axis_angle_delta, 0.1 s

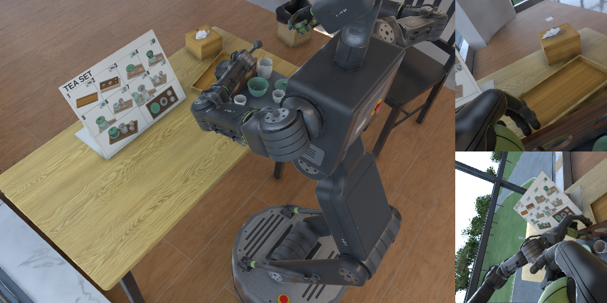R 300 -297 391, -29 95 11, 85 31 -42, 38, tips 15 10 124, 15 83 126, 6 44 74, -10 40 66, -22 39 60. L 503 -190 114, 0 -26 -96, -100 1 0, 21, tips 15 -28 124, 24 -64 125, 6 -64 125, -10 -40 66, -21 -39 60. Base. Camera -215 751 1158, 38 -49 -78, -78 -62 1

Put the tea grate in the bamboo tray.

right position: 0.0 0.0 0.0; rotation: -0.11 -0.99 0.01 0.1; gripper: 3.8; thumb: 0.0 0.0 0.0; index: 0.0 0.0 0.0; middle: 0.0 0.0 0.0; ring: 0.0 0.0 0.0; little: 0.0 0.0 0.0
left position: 0.0 0.0 0.0; gripper: 1.5; thumb: 0.0 -0.2 0.0; index: 0.0 0.4 0.0; middle: 0.0 0.4 0.0; ring: 0.0 0.0 0.0; little: 0.0 0.0 0.0
